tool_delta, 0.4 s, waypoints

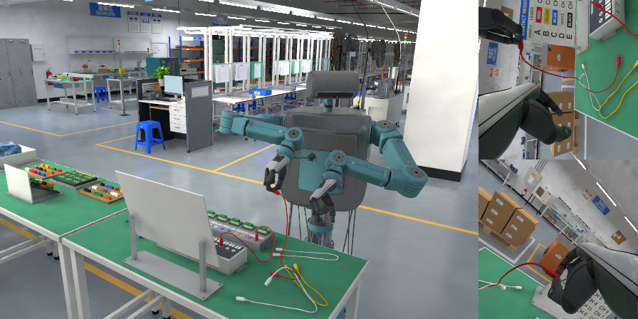R 117 487 1237, -16 97 -20, -66 -26 -71, 0, tips 18 36 106, 19 57 108, 6 44 63. L 304 568 1190, 25 82 -52, 90 0 43, 14, tips 15 -26 125, 15 -68 126, 6 -44 74. Base. Camera 832, 0 28 96, 100 -1 0

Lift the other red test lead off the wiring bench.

R529542419489503485500t502518489i502484490m500500501 L500500500500500500499t500500500i500500500m500500500
